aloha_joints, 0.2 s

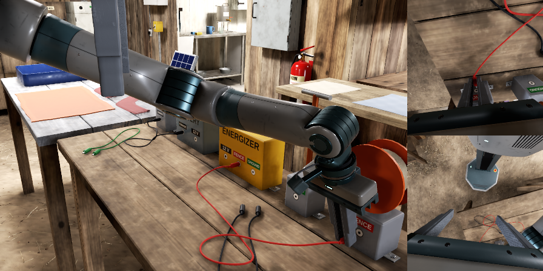R joints 127 26 -94 132 -57 78 -78, 356 -68 417, 0 0 -100, 0 100 0, 128. L joints 64 5 -71 62 40 -86 78, 772 35 53, 31 14 -94, -42 91 0, 11. Torso joints 836. Base. Camera 398 -544 505, 14 93 -35, 99 -15 0
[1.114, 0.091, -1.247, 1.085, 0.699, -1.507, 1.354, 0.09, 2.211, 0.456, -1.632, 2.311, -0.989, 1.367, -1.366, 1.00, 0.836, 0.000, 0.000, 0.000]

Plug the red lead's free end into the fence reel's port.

[1.122, 0.083, -1.243, 1.049, 0.702, -1.492, 1.333, 0.00, 2.211, 0.456, -1.632, 2.311, -0.989, 1.367, -1.366, 1.00, 0.836, 0.000, 0.000, 0.000]
